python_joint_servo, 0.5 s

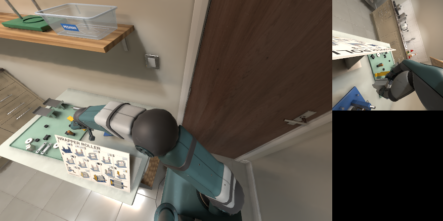R joints -78 38 82 15 -38, 218 682 246, 41 13 -90, -29 96 1, 17, tips 16 31 125, 21 62 126, 4 63 125. Torso joints 660. Base. Camera 11 189 803, 59 13 -80, 21 -98 0
arm.servo_j([-1.354, 0.664, 1.439, 0.269, -0.658])
arm.gripper.move(0.017)
arm.move_thumb(0.016, 0.031, 0.125)
arm.move_index(0.021, 0.062, 0.126)
arm.move_middle(0.004, 0.063, 0.125)
torso.move(0.660)
base.move(0.000, 0.000, 0.000)

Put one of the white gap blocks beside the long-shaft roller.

arm.servo_j([-1.359, 0.662, 1.442, 0.268, -0.657])
arm.gripper.move(0.002)
arm.move_thumb(0.016, 0.040, 0.122)
arm.move_index(0.021, 0.056, 0.124)
arm.move_middle(0.004, 0.061, 0.124)
base.move(0.074, 0.001, 0.004)
